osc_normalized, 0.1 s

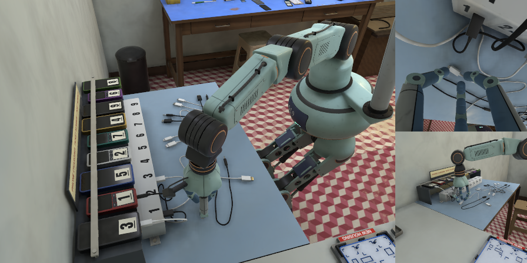R 539 397 35, -2 -7 -100, -17 -98 8, 25, tips 0 -34 147, 12 7 147, -12 7 147. Base. Camera 659 833 672, -18 -73 -66, -97 24 0

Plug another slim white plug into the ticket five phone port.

[0.003, 0.003, -0.007, 0.026, -0.007, -0.056, 0.66, 0.000, 0.000, 0.000, 0.000, 0.000, 0.000, 0.000, 0.000, 0.000, 0.000, 0.000, 0.000]
